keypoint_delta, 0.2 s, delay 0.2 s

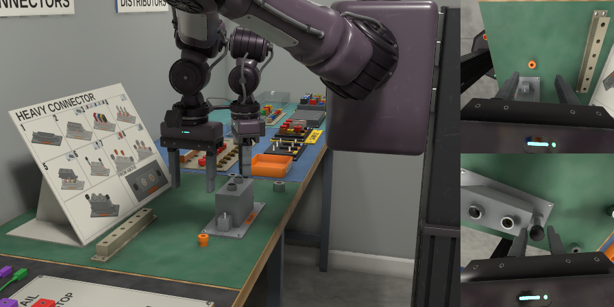R 33 368 1225, 0 100 0, -15 0 99, 34. L -73 333 1007, 0 100 0, -93 0 38, 63. Base. Camera 464, 0 26 97, 100 0 0

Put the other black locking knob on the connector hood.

R500490501500500494499500505 L499496495
